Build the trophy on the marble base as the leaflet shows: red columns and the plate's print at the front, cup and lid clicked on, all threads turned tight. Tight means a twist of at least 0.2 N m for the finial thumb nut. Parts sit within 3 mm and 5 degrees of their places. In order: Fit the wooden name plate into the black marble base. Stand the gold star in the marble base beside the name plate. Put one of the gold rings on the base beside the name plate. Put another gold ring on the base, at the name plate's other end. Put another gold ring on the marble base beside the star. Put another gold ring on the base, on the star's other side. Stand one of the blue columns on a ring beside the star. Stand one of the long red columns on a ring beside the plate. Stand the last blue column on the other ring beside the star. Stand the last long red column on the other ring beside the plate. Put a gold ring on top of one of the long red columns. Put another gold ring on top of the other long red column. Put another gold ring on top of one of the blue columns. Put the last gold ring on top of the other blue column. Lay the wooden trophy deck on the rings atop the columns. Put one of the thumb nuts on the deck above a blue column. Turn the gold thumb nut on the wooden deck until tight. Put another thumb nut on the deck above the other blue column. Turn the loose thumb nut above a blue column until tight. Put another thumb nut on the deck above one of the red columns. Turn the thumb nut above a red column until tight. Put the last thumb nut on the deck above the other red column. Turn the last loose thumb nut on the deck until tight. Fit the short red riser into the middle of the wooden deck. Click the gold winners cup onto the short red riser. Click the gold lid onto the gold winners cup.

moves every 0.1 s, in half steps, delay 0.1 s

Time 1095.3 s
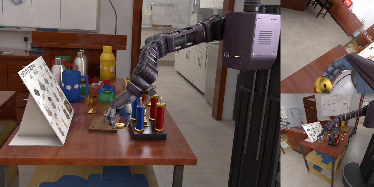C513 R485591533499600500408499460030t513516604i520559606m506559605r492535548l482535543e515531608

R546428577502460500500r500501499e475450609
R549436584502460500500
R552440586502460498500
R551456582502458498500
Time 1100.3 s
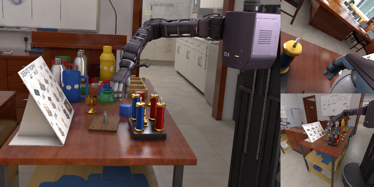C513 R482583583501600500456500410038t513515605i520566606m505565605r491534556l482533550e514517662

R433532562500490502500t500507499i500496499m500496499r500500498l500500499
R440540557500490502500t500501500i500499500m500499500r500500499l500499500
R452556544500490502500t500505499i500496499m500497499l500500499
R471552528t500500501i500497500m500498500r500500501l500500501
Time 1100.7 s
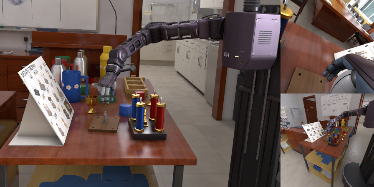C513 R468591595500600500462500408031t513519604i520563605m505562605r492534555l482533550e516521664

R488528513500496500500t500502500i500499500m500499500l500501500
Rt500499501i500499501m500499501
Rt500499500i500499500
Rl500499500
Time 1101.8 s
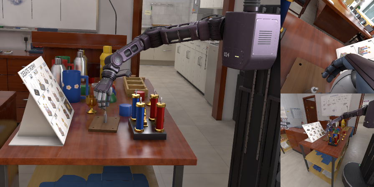C513 R465596598500600500464500407028t513519605i520560605m505560605r492534556l482532550e516526662

R504562499
R502546500
R502526500502502502500
hold
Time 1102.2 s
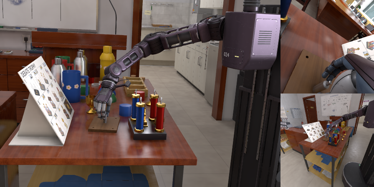C513 R465608598501600500464500407028t513519605i520560605m505560605r492534556l482532550e516534658

hold
Rt500505500i500496500m500494500
hold
Rt500505500i500496500m500494500
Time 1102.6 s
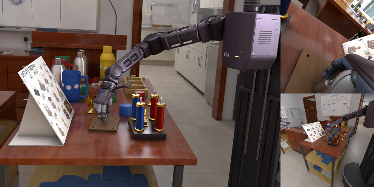C513 R465609598500600501464501407023t513521605i520558605m505557606r492534556l482532550e516534658

Rt500504500i500496500m500494500
Rt500504500i500496500m500494500
Rt500505500i500496500m500494500
Rt500503500i500496500m500494500
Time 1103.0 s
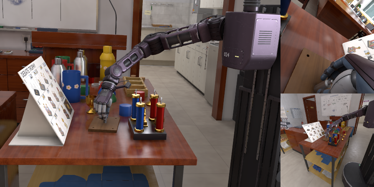C513 R465609598500600501464501407013t513526605i520553605m505550606r492534556l482532550e516534658

Rt500500499i500496500m500494499
Ri500495500m500499499
Ri500495500
Rt500501500i500498500m500498499
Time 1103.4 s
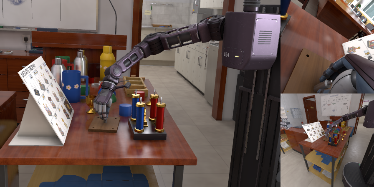C513 R465609598500600501464501407009t513525604i520548606m506546606r492534556l482532550e516534658

Rt500506499i499499499m500496499r500500499
Rt501510498i499497498m499494498r500500497l501501498
hold
Ri499496499l501501498
Ri499495499r500500498l500500498
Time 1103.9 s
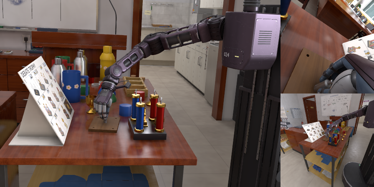C513 R465609598500600501464501407006t513527604i520548605m505543605r492534553l482533548e516534658

Ri499495498r500500498l500500498
Rt501509498r500500498l500500498
Rt501509497i499495498r500500498l500501498
Rt501510497r500500498
Ri499494498r500501498l500501498
R502494500r500501498
R502488500
R502478500500498500500i498493498r500501499
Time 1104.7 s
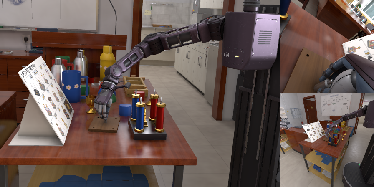C513 R465609598500600501464501407006t513528604i521548605m505543605r492535548l482535544e516534658

R504460499t501511497m500496499e496474511
R502438500500498500500i498492497e495460517
R502418500500496500500t501511496r500501499e496454521
R504402497500494500500t500511496i498491496e498450523
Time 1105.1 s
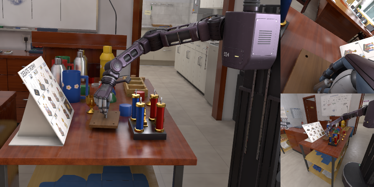C513 R465601598500600501465501406005t513528604i520548606m505542605r492535548l482535543e516529660

R504392497
R504388499500496500500
R513390495500494500500
R530396488500492500500
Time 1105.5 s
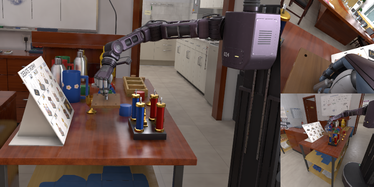C513 R465580598500600501468500405004t512528604i521548605m505542605r492536547l482535543e516518665

R553414479500492500500
R578440472500494498500
R595462467500494498500t504510497i497490496m500500499
R603478463500494500500e511476516
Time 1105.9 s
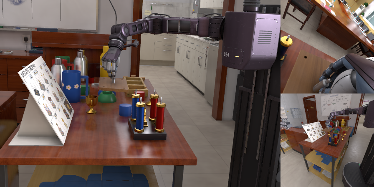C513 R475562594499600501473500404003t510529604i521548605m505540605r492536547l482535543e518511670

R604486461500494500500
R607490462502494498500
R597504466502494498500i499490497m501501501
R582526469500492498500
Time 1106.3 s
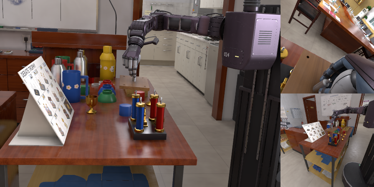C513 R497559587499600501477501403003t511529604i519549605m505541604r492536547l482535543e520507673

R559532478i498489496
R530518488
hold
hold
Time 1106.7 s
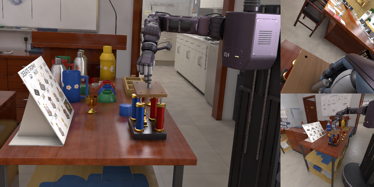C513 R509564583500600501480501402003t511529604i521549606m506541605r492536547l482535543e518509671

R502498500
hold
Rt504510497
R500500500496498499500
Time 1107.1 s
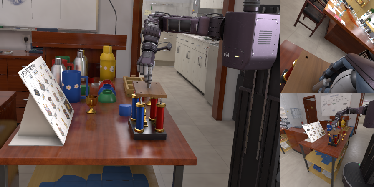C513 R509564583500600501480501402003t511529604i520549606m505541605r492536547l482535543e518509671

R500502502487494498500
R500502502485492497500
R500500502
hold
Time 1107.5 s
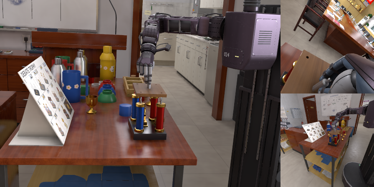C513 R509564583502600494483495402003t512529604i520549606m505541605r492536547l482535543e520511673

hold
hold
hold
R500506498500496498500
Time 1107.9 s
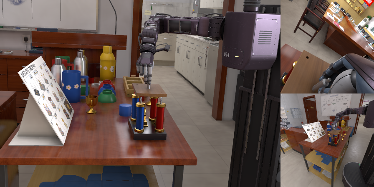C513 R509564583502600493484494401003t512529604i520549606m505541605r492536547l482535543e520511674

R498512498499492496500
R500512498
R502510500
R504506499
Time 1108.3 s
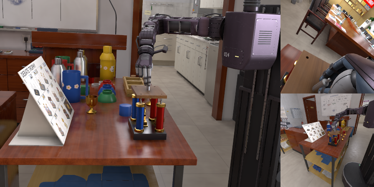C513 R508567583504600493487494401003t512529604i520549606m505541604r492536547l482535543e520512673

hold
R502498500500498500500t505510497m500501501
R502498500
hold
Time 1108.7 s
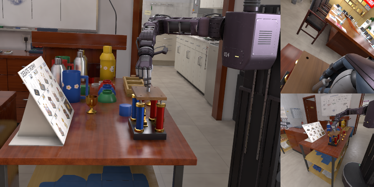C513 R508568583504600493488494401003t512529604i520549606m505541605r492536547l482535543e520512673

hold
R502504498
R502510498
R502514498
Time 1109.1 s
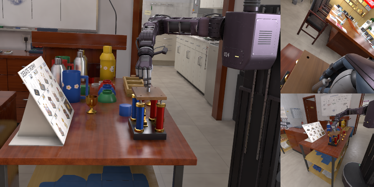C513 R508568583505600493488494401004t513529604i520549606m505542605r492536547l482535543e520513673

R502512500
R502506500
hold
hold
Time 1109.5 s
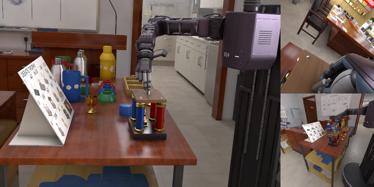C513 R508571583505600493488494401004t513529604i520549606m505542605r492536547l482535543e520514673

R502504498
R502510498t503508498i498491497
R504508499t501503499i499497499
R504502499t500499500i500501500m500501500
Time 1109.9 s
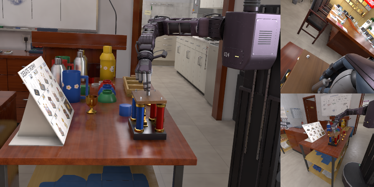C513 R508572583505600493488494401004t513529604i520549606m505542605r492536547l482535543e519514672

Rt500497500i500503500m500504500
Rt500495500i500505500m500506500
Rt500490500i500509499m500516500r500499504l500500501
Rt500494500i500507499m500513500r500499503l500498505
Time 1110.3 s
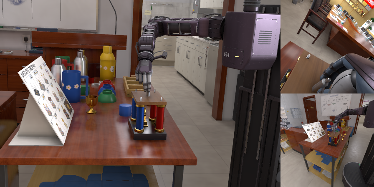C513 R508572583504600493488494401009t513526604i520551606m505544605r492536547l482535543e519514672

Rt500498500i500503499r500498506
Rr500500503l500500502
Rr500500503l501500501
Rr500500503l501500502
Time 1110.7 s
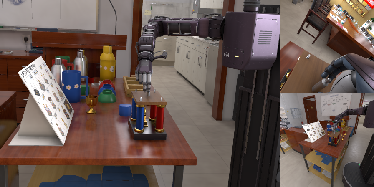C513 R508572583504600493488494401026t513520604i520558605m505558605r492534553l482533548e519514672

Rr500500502l500500501
Rr500500501l500500502
Rr500499501
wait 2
R502454498t500499500i500501500e501474504
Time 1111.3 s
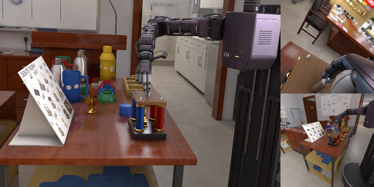C513 R508572583504600493488494401025t513520604i520558605m505558605r492534555l482533550e519514672

R500412502502500502500m500502500
R503414526502498502500
R504450552502496502500t500498500i499502500
R500498573502496502500
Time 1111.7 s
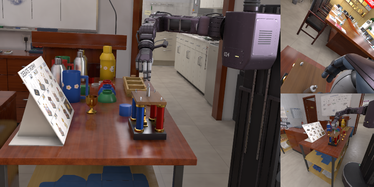C513 R508559585504600494489494401027t513520604i520559605m505560605r492533556l482533550e521509675

R501538587504496501500m500501500
R502558591
R502562591502498502500t500499500i500501500m500502500
R502564591502496502500m500501500
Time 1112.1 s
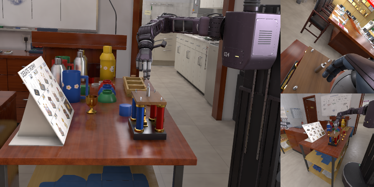C513 R508564603503600496491496400030t512518604i519561605m506561605r492533556l482533550e532511688

R502564591t500498500i500502500m500501500
R500564592504496501500
R500564592t500498500m500501500
R500562590502496502500
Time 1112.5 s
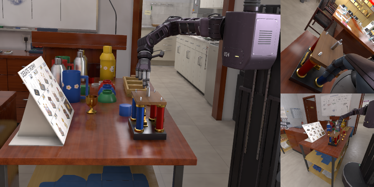C513 R508578623502600497494497400033t512517604i520563605m506562605r492533556l482533550e543514697

R501562589502496502500i500501500m500502500
R502562591505496503500t500499500
R500564592t500498500i500501500
R500562590502498502500
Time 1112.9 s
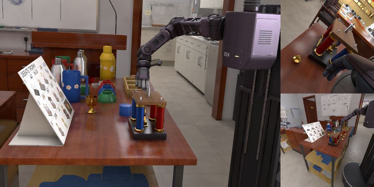C513 R508590640501600498496498400035t512516604i520563605m506564605r492533556l482533550e550514701

R500558584502496502500
R500536553
R500512518
R500500500502500502500
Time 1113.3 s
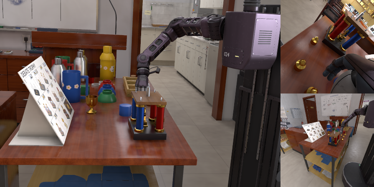C513 R507603659500600499498499400038t512514604i520564605m506564605r492533556l482533550e550514701

hold
hold
R502528498
R501556496
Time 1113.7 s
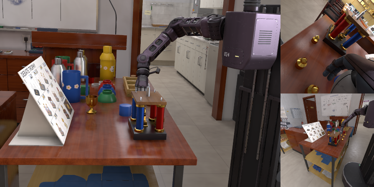C513 R507603659500600500498500400038t512514604i520564605m506564605r492533556l482533550e550514701

R499558496
R500544498
R502524500
hold
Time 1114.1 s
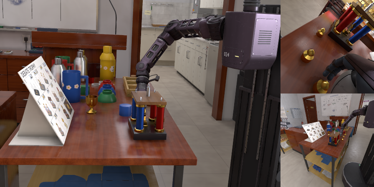C513 R507614659500600500498500400038t512514604i520564605m506564605r492533556l482533550e544519697

hold
Rt501505500i500496500m500495500
hold
Rt500505500i500496500m500495500
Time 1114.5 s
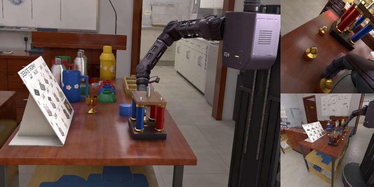C513 R507615659500600500498500400036t512515604i520563605m506563605r492533556l482533550e543519697

Rt500504500i500496500m500495500
Rt500503500m500495500
Rt500503500i500496500m500495500
Rt500504500i500496500m500494500
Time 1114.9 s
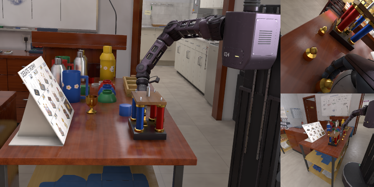C513 R507615659500600500498500400024t513520604i520558605m506556605r492533556l482533550e543519697

Rt500499500i500496500m500499499
Ri500496500m500500499
Ri500496500
Rt500503500i500501500m500499500
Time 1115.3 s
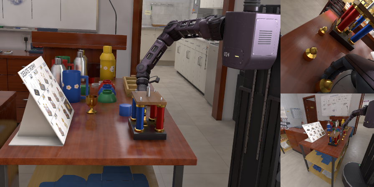C513 R507615659500600500498500400022t513520605i520554605m506554605r492533556l482533550e543519697

Rt501508498i500500499m500497499r500500499l500500499
Rr500500497l500500498
Rt500506499i500498499
Ri499496499m499496498r500500497l501500498
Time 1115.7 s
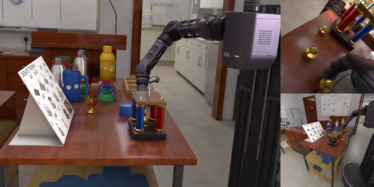C513 R507615659500600500498500400020t513522604i520554605m506554605r492533555l482533549e543519697

Rt500507499m499495498l501501498
Rr500500498
Rt500508498m500496499r500500498l500500498
R500492498500498500500t500509498r500500498l500500498
